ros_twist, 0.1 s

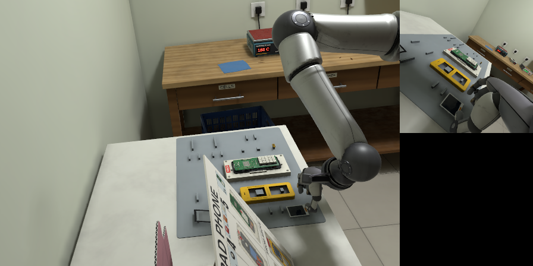R 369 -87 853, 29 -5 -96, -17 -98 0, 25, tips 14 13 91, 14 65 91, 5 37 62, -8 34 55. Base. Camera 696 491 1418, -16 -85 -50, -97 24 -9

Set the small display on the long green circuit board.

twist: {linear: {x: 0.004, y: -0.008, z: 0.002}, angular: {x: 0.00, y: 0.00, z: 0.00}}
gripper: {position: 0.025}
thumb: {thumb_x: 0.000, thumb_y: 0.000, thumb_z: 0.000}
index: {index_x: 0.000, index_y: 0.000, index_z: 0.000}
middle: {middle_x: 0.000, middle_y: 0.000, middle_z: 0.000}
ring: {ring_x: 0.000, ring_y: 0.000, ring_z: 0.000}
cmd_vel: {linear: {x: 0.000, y: 0.000}, angular: {z: 0.00}}
